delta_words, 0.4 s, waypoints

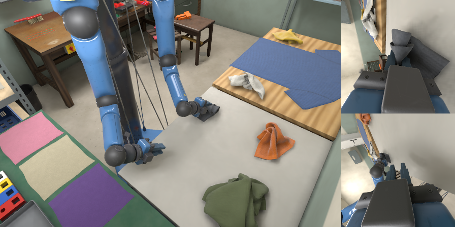R -69 786 547, 66 56 50, -44 83 -34, 17. L 178 861 881, 62 50 60, -36 87 -34, 18. Base. Camera 1047, -2 72 69, 100 3 0

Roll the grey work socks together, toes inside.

L left 10 up 3 near 9 tipaway 0 close 1 B500500500
